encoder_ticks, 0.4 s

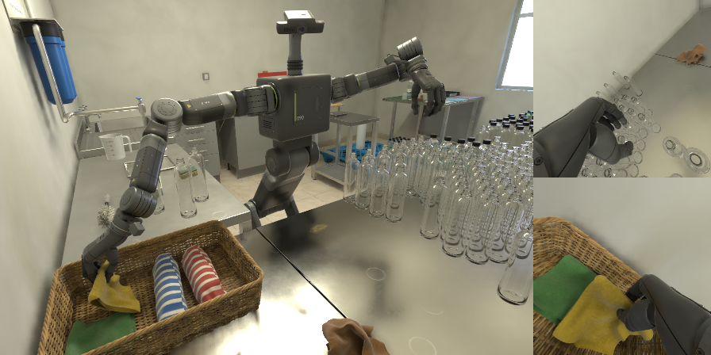R joints 98 93 -140 63 54 -41 100, 209 -838 91, 3 -10 -99, -8 -99 10, 0, tips 12 44 122, 17 57 126, 4 56 125, -13 50 122, -27 51 109. L joints 114 55 -89 117 84 -76 48, 440 180 424, 1 0 -100, -96 28 -1, 31, tips 15 -24 124, 21 -70 125, 4 -70 125, -13 -71 122, -28 -73 109. Torso joints 366. Base. Camera 946 -805 604, -77 51 -38, 57 82 -4
3161,3103,456,2770,2660,1579,3185,0,12,44,122,17,57,126,4,56,125,-13,50,122,-27,51,109,3343,2679,1036,3379,3003,1179,2598,31,15,-24,124,21,-70,125,4,-70,125,-13,-71,122,-28,-73,109,366,0,0,2048

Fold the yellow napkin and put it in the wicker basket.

3094,3044,396,2743,2593,1620,3364,0,19,69,110,19,37,118,5,48,121,-13,50,122,-27,51,109,3343,2679,1036,3379,3003,1179,2598,31,15,-24,124,21,-69,125,4,-70,125,-13,-71,122,-28,-74,109,366,0,0,2048
